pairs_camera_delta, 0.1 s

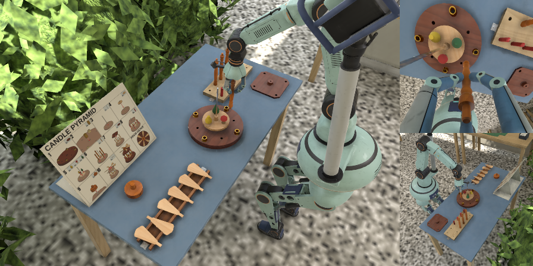R 142 -189 1466, -2 64 77, 72 -52 45, 13, tips 0 -14 146, 13 7 146, -12 7 146. Base. Camera 1186, 1 -65 -76

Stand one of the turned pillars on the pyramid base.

position x=+3 y=+45 z=-41 rotation rx=-0.5 ry=-0.3 rz=-0.4 grip=-13 thumb thumb_x=+0 thumb_y=+20 thumb_z=-11 index index_x=-25 index_y=-15 index_z=-18 middle middle_x=+25 middle_y=-15 middle_z=-18
